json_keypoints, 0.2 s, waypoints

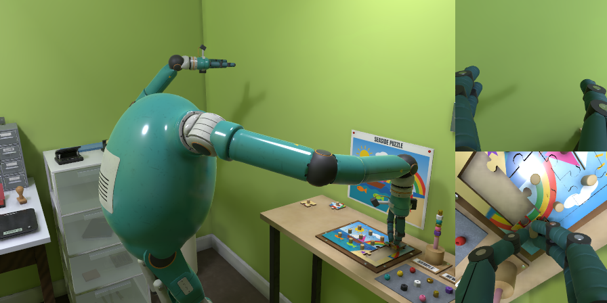R 513 -539 41, -1 0 -100, 65 76 0, 2, tips 0 -11 146, 12 8 147, -12 9 147. L 451 349 533, 96 -27 -7, -27 -96 2, 126, tips 0 75 145, 12 -74 147, -12 -74 147. Base. Camera -451 -1201 650, 48 83 -28, 86 -50 -3
{"right": {"points": [513.6, -539.3, 161.0, 505.7, -547.6, 41.0, 520.2, -530.7, 41.0], "thumb": [0.0, -10.8, 145.5], "index": [11.5, 8.4, 146.8], "middle": [-11.5, 8.8, 146.7]}, "left": {"points": [335.7, 380.5, 541.6, 431.7, 278.1, 535.1, 470.5, 418.9, 531.7], "thumb": [0.0, 75.1, 145.4], "index": [11.5, -74.1, 146.5], "middle": [-11.5, -74.1, 146.5]}, "base": [0.0, 0.0, 0.000]}

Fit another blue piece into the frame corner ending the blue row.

{"right": {"points": [513.6, -539.3, 158.0, 506.4, -546.7, 38.0, 519.4, -531.5, 38.0], "thumb": [0.0, -9.3, 145.1], "index": [11.5, 7.4, 146.3], "middle": [-11.5, 7.8, 146.2]}, "left": {"points": [335.7, 380.5, 541.8, 431.6, 278.1, 535.2, 470.4, 418.9, 531.8]}, "base": [-0.2, 0.1, 0.000]}
